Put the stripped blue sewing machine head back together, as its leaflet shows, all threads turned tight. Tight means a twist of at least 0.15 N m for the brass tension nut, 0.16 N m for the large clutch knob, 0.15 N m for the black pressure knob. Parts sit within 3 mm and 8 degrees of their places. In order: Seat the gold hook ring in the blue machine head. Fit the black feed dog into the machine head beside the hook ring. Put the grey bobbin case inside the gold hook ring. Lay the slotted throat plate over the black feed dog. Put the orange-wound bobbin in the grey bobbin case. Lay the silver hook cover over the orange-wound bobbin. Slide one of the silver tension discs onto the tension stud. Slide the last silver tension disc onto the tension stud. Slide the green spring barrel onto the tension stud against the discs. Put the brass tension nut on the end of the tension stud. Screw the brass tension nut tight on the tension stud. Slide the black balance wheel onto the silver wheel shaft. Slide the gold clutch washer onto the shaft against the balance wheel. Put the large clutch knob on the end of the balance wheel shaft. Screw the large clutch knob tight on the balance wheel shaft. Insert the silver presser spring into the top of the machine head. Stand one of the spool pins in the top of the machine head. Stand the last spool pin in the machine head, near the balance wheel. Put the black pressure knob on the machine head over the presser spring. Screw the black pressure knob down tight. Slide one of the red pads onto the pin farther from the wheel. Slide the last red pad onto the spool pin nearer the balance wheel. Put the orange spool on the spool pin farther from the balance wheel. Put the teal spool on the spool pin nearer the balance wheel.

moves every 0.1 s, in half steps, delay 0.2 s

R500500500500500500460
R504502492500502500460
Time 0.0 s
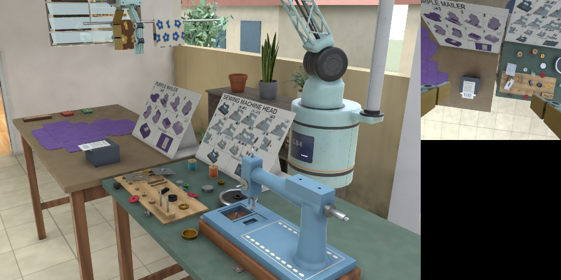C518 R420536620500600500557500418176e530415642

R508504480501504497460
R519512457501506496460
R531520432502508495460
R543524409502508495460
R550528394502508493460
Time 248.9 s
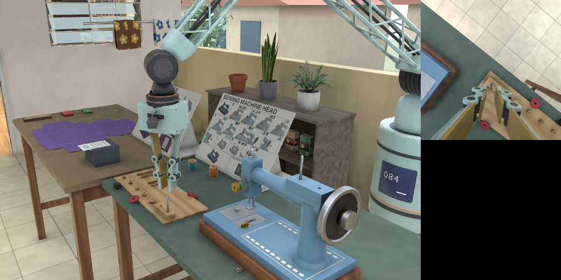C518 R463620513501600500410501543020e548458536

hold
hold
R497510499
R497520499497500499500
R497528499
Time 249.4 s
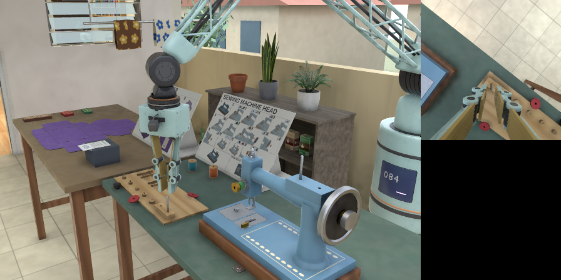C518 R463621513499600501410499543020e548458535

R498528501
R499528498
R502528499
R502522499
R500516500
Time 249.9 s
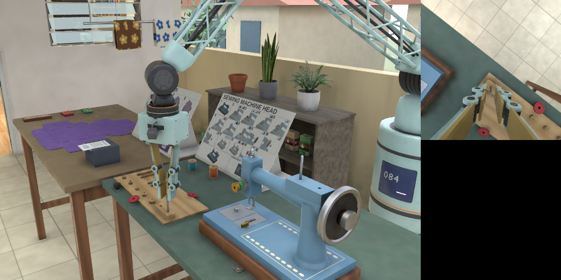C518 R463628513500600500410500543020e545462535

R500510500
R500504500
hold
hold
R500500500500500500480
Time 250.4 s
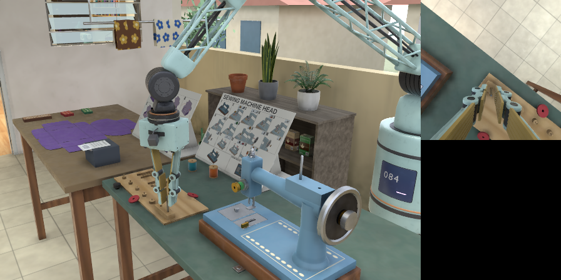C518 R463632513500600500410500543020e544464535

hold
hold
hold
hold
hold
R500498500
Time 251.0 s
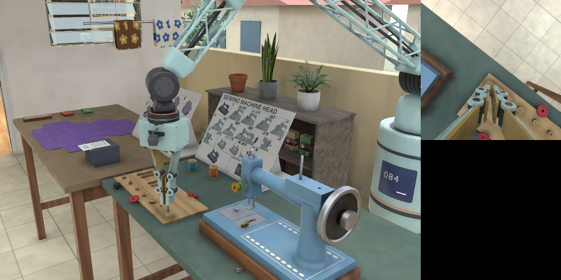C518 R463632513500600500410500543005e544464535

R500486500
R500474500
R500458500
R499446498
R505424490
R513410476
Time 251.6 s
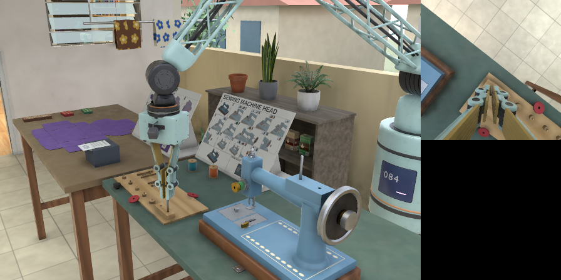C518 R463625513500600499410500543007e546461535

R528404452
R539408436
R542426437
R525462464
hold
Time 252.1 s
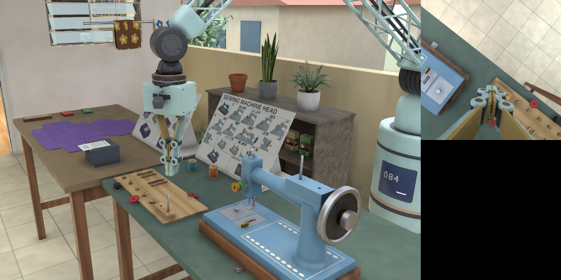C518 R469602502499600499410499543000e558447532

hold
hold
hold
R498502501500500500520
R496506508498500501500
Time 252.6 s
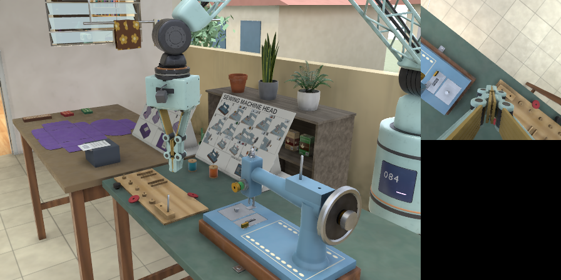C518 R471599499500600500410500543000e561444530

R493514517496500501500
R487532536492500503500
R483546548490500501500
R477560557490500501500
R477566555491500503500
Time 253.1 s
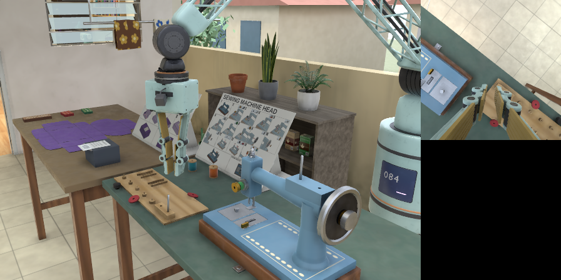C518 R469604504499600496410501543020e559445533

R482562544491500503500
R487552530493500505500
R493538515497500503500
R498524505499500503500
R499510503
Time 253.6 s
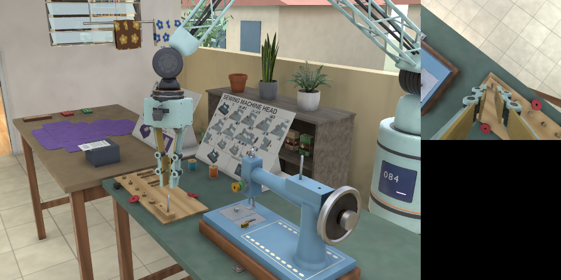C518 R464618515498599489410503543020e550453542

hold
hold
hold
hold
hold
R497508497
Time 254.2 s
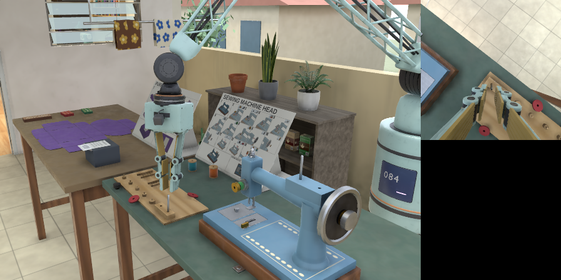C518 R464622516497599488410502543020e549454543

R496518495
R496526495
R499528496
R499528496
R499528498
R499522498
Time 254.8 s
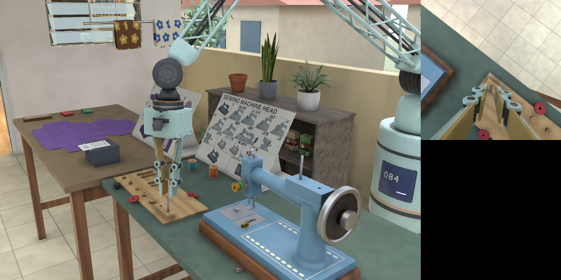C518 R463626515497599489410502543020e546458542

R499518498
hold
R500502500
hold
hold
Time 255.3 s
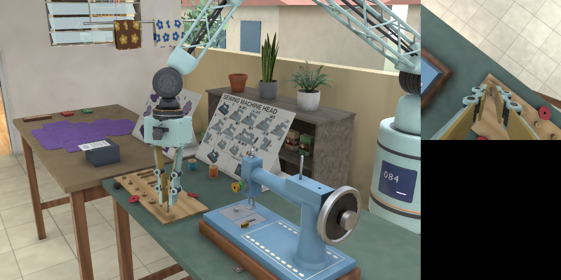C518 R463632515497599488410502543020e544461541

hold
hold
hold
R501500502
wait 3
R500500500502500499480
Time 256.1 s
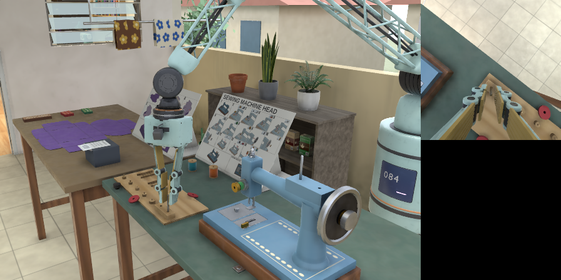C518 R463632515497599488410502543020e544461541

hold
hold
hold
hold
hold
R500492500
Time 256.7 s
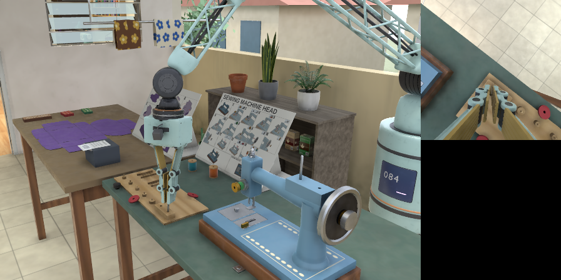C518 R463632515497599489410502543005e544461541

R500480500
R500464500
R500454500
R502436495
R509416484
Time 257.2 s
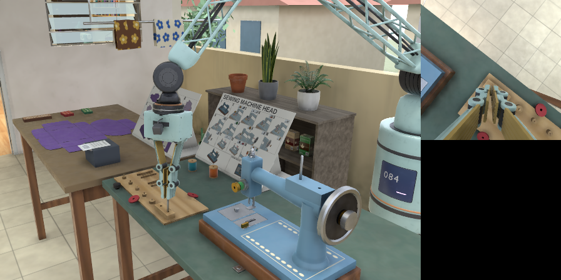C518 R463626515497599489410502543005e546458541

R522404465502500499500
R535406443503500497500
R547412427505500496500
R557418421
R565424418503500497500
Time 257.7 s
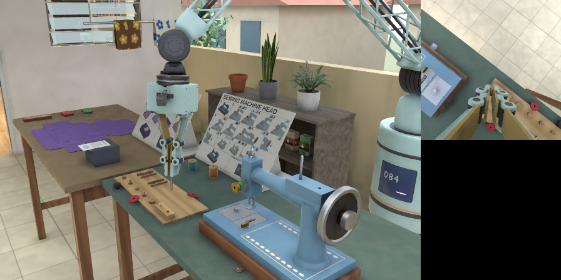C518 R469604506496599490410501543005e557445539

R569430419502500495500
R573434418
R577438418502500495500
R583440421
R584444420
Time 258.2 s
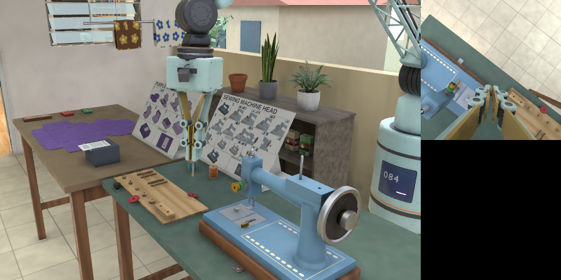C518 R484586487497600493410500544005e575431529

R588446423501498496500
R590452424502498495500
R593454427
R596458429502500495500
R600462429
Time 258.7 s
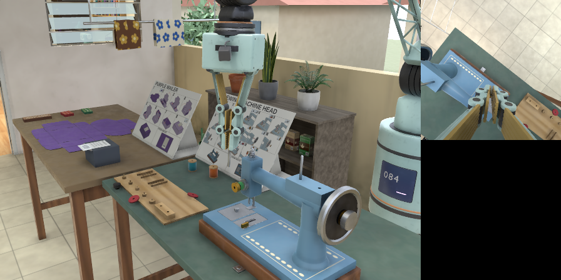C518 R507571467497600495410499543005e594421521

R605466430502500495500
R609474435
R609484437502500495500
R603500443
R590518454502500493500
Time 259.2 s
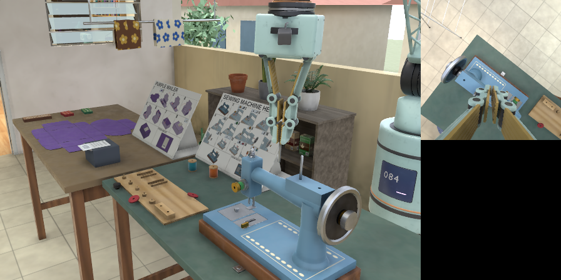C518 R536561447497600498410498543005e611413515

R565532469
R535542484
R513542495
R502534499
R500520500
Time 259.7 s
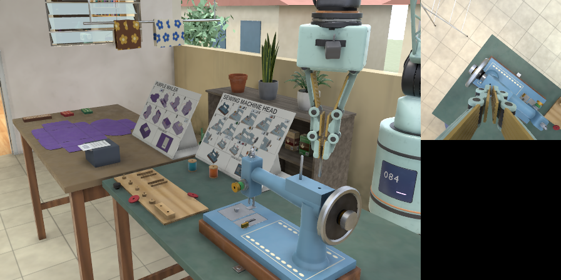C518 R553566439499600500410499544005e619413509

R500508500500500500500
hold
hold
hold
R500504500
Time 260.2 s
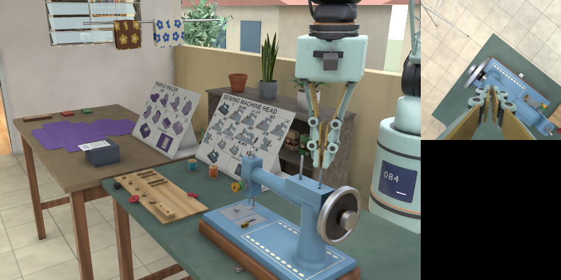C518 R553571439501600500410501544005e617414507

R500508500
R500514500
R500518500
R500518500
R500514500
R500508500
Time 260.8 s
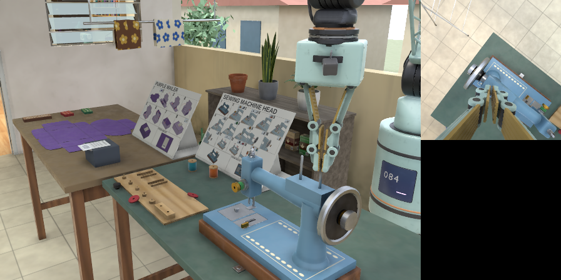C518 R553574439501600500410501544005e616415506

hold
hold
R500500500500500500531
hold
hold
hold
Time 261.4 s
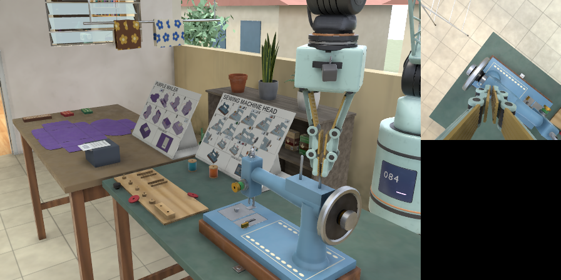C518 R553576439500600500410501544005e615416505

hold
hold
R500498500
R500488500
R500474500
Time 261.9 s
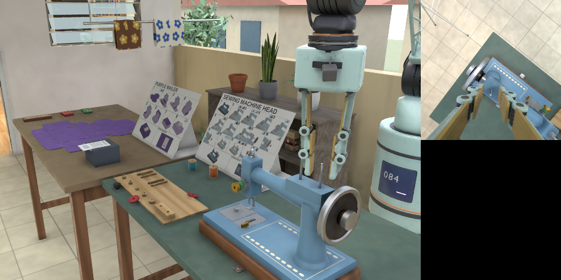C518 R553576439501600500410501544037e615416505

R500456500
R497444503
R481438519497502503500
R460442537493506509500
R434464561491508510500
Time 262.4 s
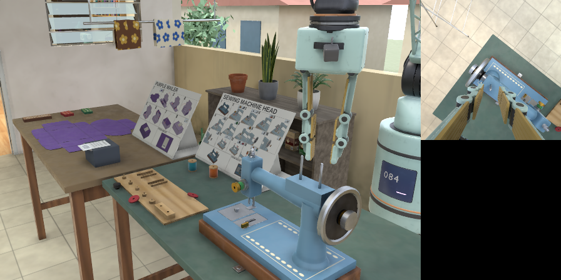C518 R553565439500600499410500544037e618413509

R418492575490508508500
R409514580492506507500
R412518581493506509500
R414522581493506511500
R412528581495506510500
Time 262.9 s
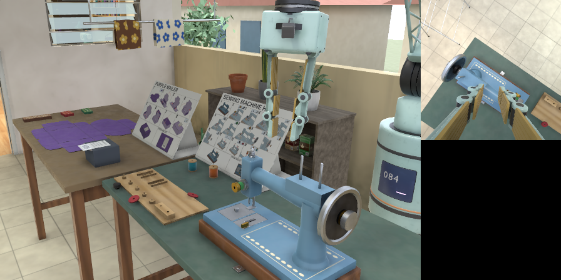C518 R536560455494599491413499549037e617409522

R412530581495506510500
R411534580495506510500
R414534581494506508500
R416536580494506508500
R416540580495506510500
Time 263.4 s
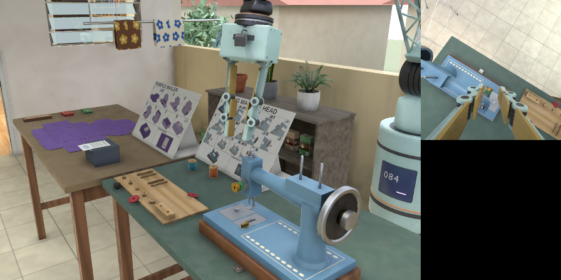C518 R510568478487598484416497554037e605411532

R415540578495506510500
R415542578494506508500
R413542579494506508500
R415544578495506510500
R416544576495506510500
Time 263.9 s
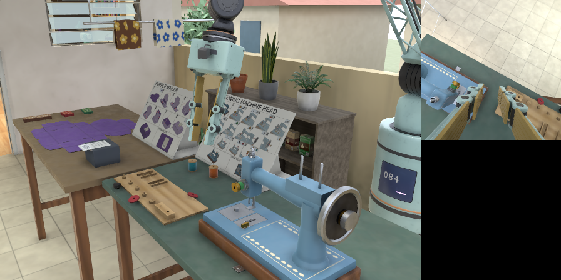C518 R488578499481596479418497558037e589418541

R416546576494506508500
R416546576494506508500
R416548576493506509500
R416550576493506509500
R416552576493506509500
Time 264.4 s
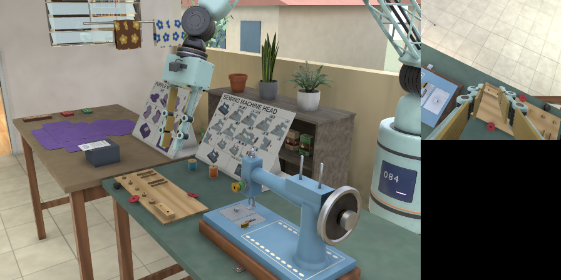C518 R465590519476593474421497561037e572428552

R417552573493506509500
R417552573493506511500
R417554573493506511500
R419558571493506509500
R419560571493506509500
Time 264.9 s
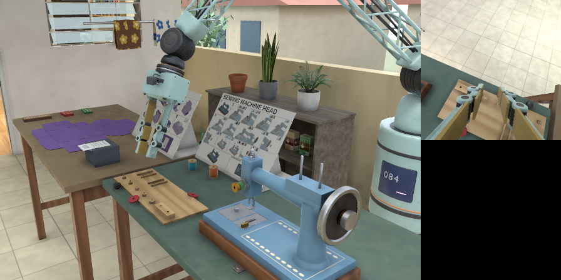C518 R444603539470590468424498565037e555443566

R421562570491506510500
R422564567491506511500
R427568564491506511500
R434568555491506510500
R449562541491506510500
